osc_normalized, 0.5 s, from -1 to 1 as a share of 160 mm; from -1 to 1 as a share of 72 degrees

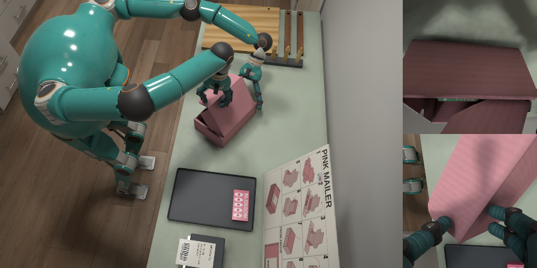R 523 -57 194, -9 1 -100, 100 3 -9, 43, tips 0 -31 145, 12 30 147, -12 30 146. L 619 66 62, -24 -56 -79, 89 -46 6, 126, tips 0 86 139, 12 -88 138, -12 -86 139. Base. Camera 608 -721 1095, -10 50 -86, 99 15 -3

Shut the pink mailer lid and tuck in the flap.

[0.000, 0.000, 0.000, 0.000, 0.000, 0.000, 0.33, 0.000, 0.008, 0.008, 0.000, -0.002, -0.006, 0.000, 0.000, 0.000, 0.003, 0.003, -0.009, 0.000, 0.001, -0.006, -1.00, 0.000, -0.007, 0.003, 0.000, 0.019, 0.006, 0.000, 0.020, 0.011, 0.000, 0.000, 0.000]
